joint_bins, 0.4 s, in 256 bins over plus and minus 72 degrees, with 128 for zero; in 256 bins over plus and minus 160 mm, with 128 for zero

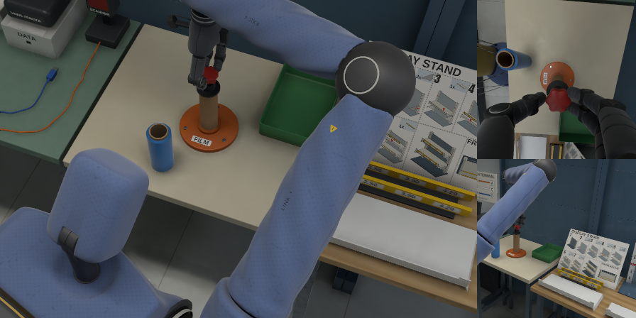R joints 132 3 -102 99 -73 40 170, 605 203 222, 0 0 -100, 95 32 0, 37, tips 0 -30 177, 15 28 178, -15 30 178. Torso joints 452. Camera -167 -453 1445, 44 31 -84, 62 -79 2

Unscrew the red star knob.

128 128 128 128 128 128 128 31 128 144 123 128 115 125 128 115 124 128
